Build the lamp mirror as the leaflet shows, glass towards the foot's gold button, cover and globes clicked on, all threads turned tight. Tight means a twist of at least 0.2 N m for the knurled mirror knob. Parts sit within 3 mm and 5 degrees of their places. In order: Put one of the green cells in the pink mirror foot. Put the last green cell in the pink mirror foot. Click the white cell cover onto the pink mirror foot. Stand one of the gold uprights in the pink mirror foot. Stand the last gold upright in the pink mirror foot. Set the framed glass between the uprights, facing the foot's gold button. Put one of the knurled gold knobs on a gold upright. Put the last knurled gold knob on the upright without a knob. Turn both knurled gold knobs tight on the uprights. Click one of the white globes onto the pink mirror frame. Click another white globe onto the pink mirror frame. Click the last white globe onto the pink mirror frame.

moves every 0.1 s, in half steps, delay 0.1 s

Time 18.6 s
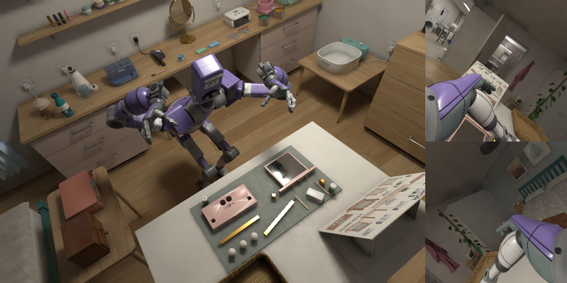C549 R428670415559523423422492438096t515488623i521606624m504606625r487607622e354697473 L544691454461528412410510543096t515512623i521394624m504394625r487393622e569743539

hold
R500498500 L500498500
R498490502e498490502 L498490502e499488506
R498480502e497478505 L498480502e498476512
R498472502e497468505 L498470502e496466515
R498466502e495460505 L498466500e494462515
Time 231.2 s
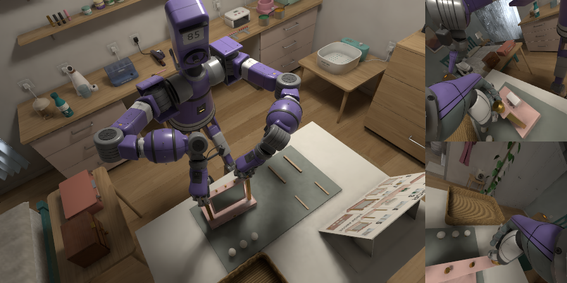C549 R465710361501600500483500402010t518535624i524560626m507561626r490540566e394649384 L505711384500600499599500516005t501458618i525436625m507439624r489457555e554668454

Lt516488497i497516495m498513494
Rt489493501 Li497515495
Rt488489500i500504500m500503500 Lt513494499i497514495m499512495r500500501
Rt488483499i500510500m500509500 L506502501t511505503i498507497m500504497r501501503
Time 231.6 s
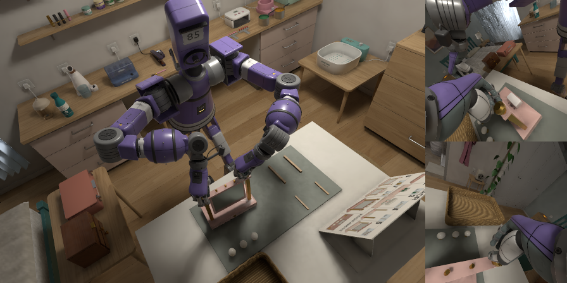C549 R465710361501600500483500402012t517533625i524560626m507561625r490540566e394649384 L504710384500600499599500515000t504447615i525438625m505442624r489457555e553668453

R497502505t488477498i500514500m500513500 L506502499t510523508i499495500m501491500r501503506
R498502502t491483497i500510500 L506500499t510533509i500488500m500484501r500501506
R502500502t500493498 L506500501t508534508i500486501r500502507
R503500504t507505501 L506502501t512531505i500492501m500492501r500501505
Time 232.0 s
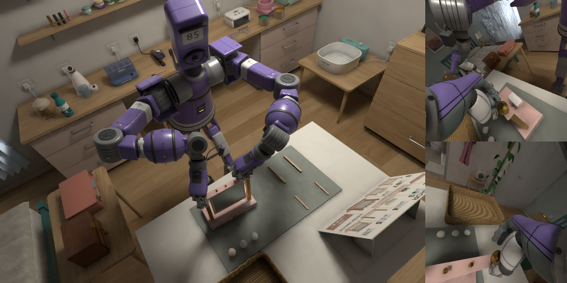C549 R465710361501600500483500402048t506510623i524574626m507573625r490540566e394649384 L504710383500600499599500515023t509469622i524430625m506430625r490459562e552667453

Rt508509502 L502496498t506512501
R498500502t506508501 L499494496t501500500
L500494498t498494500
R498500502 L502496500
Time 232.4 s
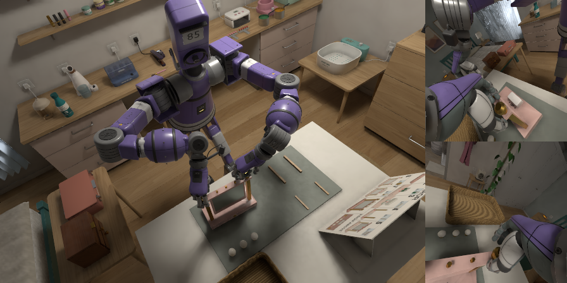C549 R465710362500600500483500401041t514518624i524574626m507574625r490540566e395649384 L505709383500600499599500515044t517485624i524425626m506426625r490460566e552667452

R499500504t501501500
L502498502
R498500502 L502500502
R496500503 L502500502
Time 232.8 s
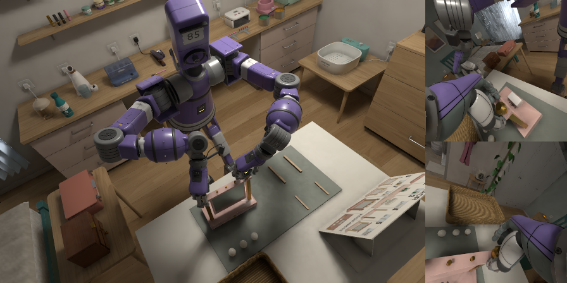C549 R465710363500600500483500401040t515519624i524574626m507574625r490540566e394649384 L505708383500600499599500515040t515481624i524425626m506426625r490460566e552667452

L503500504
hold
hold
hold
